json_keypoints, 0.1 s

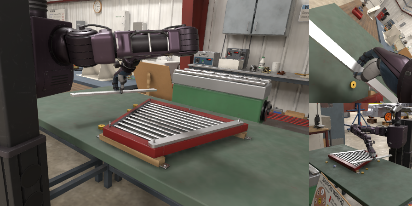R 402 -84 115, 1 0 -100, 49 87 0, 25, tips 13 20 105, 20 58 105, 5 58 105, -8 34 48, -18 34 43. Base. Camera -447 -582 335, 90 34 -27, 37 -93 7
{"arm": {"points": [401.6, -83.5, 234.5, 391.3, -103.5, 114.5, 413.2, -64.5, 114.5], "thumb": [12.6, 20.4, 104.5], "index": [19.8, 57.8, 105.1], "middle": [5.2, 57.7, 105.4], "ring": [-8.3, 34.4, 47.6], "little": [-18.3, 34.4, 42.9]}, "base": [0.0, 0.0, 0.000]}

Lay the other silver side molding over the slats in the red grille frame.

{"arm": {"points": [382.6, -116.4, 235.2, 377.6, -131.6, 115.3, 387.8, -103.5, 115.0], "thumb": [14.4, 41.7, 97.4], "index": [18.7, 47.6, 102.2], "middle": [4.8, 47.4, 101.7], "ring": [-8.3, 34.5, 47.4], "little": [-18.0, 34.4, 42.9]}, "base": [-0.1, 0.0, 0.000]}
